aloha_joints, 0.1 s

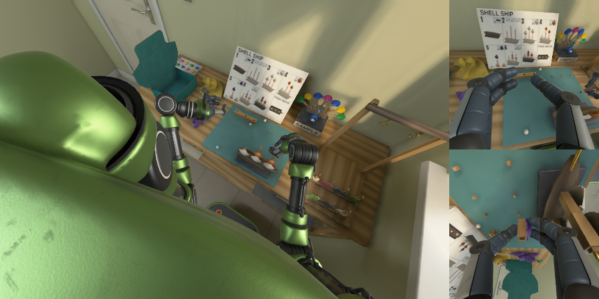R joints -25 2 115 -2 -67 -148, 510 24 911, 9 38 -92, -100 -1 -10, 14, tips 0 -16 145, 12 15 147, -12 15 147. L joints 42 -6 134 77 -107 53, 482 316 1065, 88 -15 -46, -17 -99 0, 21, tips 0 20 145, 12 -19 147, -12 -18 147. Torso joints 621. Base. Camera 85 35 1605, 37 24 -90, 55 -84 0
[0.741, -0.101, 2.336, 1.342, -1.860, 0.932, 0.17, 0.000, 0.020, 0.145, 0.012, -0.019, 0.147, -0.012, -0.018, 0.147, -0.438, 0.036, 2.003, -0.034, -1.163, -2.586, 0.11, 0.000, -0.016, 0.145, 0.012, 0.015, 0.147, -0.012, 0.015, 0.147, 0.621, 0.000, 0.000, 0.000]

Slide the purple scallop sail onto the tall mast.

[0.741, -0.100, 2.335, 1.341, -1.860, 0.933, 0.17, 0.000, 0.020, 0.146, 0.012, -0.019, 0.147, -0.012, -0.018, 0.147, -0.463, -0.002, 2.206, -0.036, -1.254, -2.552, 0.00, 0.000, -0.004, 0.141, 0.012, 0.004, 0.143, -0.012, 0.005, 0.143, 0.621, 0.000, 0.000, 0.000]
